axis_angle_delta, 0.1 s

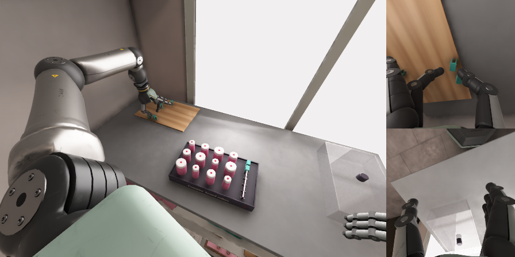R 453 -252 149, 0 0 -100, 0 100 0, 126, tips 0 -75 145, 23 74 147, 0 74 147, -23 74 147. L 493 663 67, 15 -3 -99, -97 16 -15, 25, tips 0 22 145, 23 -100 131, 0 -20 146, -23 -103 129. Base. Head 40 44. Camera 117 55 589, 55 47 -69, 65 -76 0

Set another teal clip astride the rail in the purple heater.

right rotation: 0.72 -0.69 -0.03 0.1; middle: 0.0 0.0 0.0; ring: 0.0 0.0 0.0
left position: -0.1 0.0 -0.3; gripper: 2.5; thumb: 0.0 0.0 0.0; index: 0.0 -0.3 -0.3; middle: 0.0 0.0 0.0; ring: 0.0 0.1 0.0
